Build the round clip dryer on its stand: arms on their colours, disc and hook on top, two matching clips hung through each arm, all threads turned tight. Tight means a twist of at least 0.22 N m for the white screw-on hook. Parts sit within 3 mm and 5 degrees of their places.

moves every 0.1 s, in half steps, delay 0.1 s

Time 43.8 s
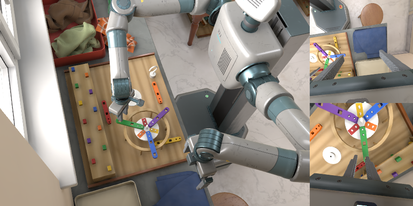C562 R481836409500600500439500421029e481748493 L551777329500600500529500404128e634702311

R433512556499568501500
R442526552499560501500
R447540547501552501500
R458554537500542500500
R467564527500532500500
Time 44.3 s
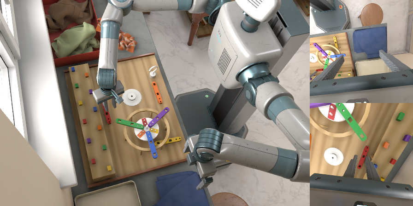C562 R467842420500600500409500458029e480752502 L551777329500600500529500404128e634703311

R481566518499520501500
R491560510501512501500
R497540506
hold
hold
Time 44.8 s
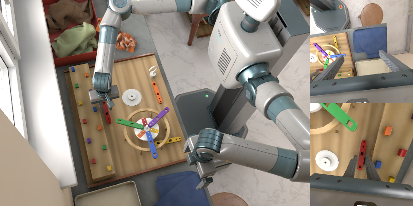C562 R463855423500600501405500470029e479759502 L551777328500600500529500404128e634703311

hold
R502514504
R502528504497500500500e500518494
R502540504e503522494 Le494500500
R500538503
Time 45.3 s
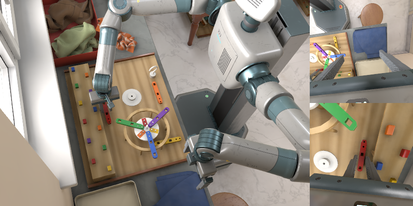C562 R463858423500600500405500470029e479761502 L551778329500600500529500404128e634703311

R501526501
hold
hold
R500500503
R500500503500500500471
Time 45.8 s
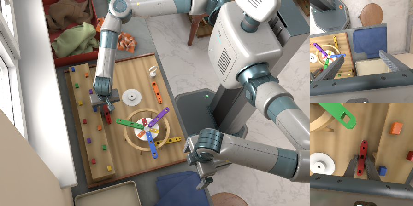C562 R463862423500600500405500470029e480763501 L551777329500600500529500404128e634703311

hold
R503498503
hold
hold
hold
